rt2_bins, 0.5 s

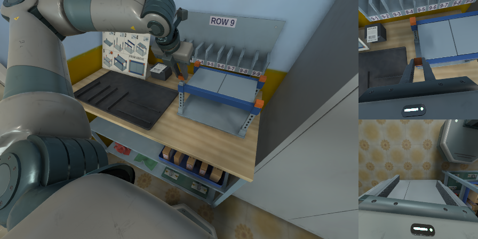R 360 -495 785, 0 0 -100, 0 100 0, 128. L 545 323 1020, 50 7 -86, 14 -99 1, 25. Base. Head 34 49. Camera 118 43 1318, 54 37 -75, 56 -83 0

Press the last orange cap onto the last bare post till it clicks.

0 128 128 128 128 128 128 0 128 129 127 128 128 128 255 128 128 128 128 128
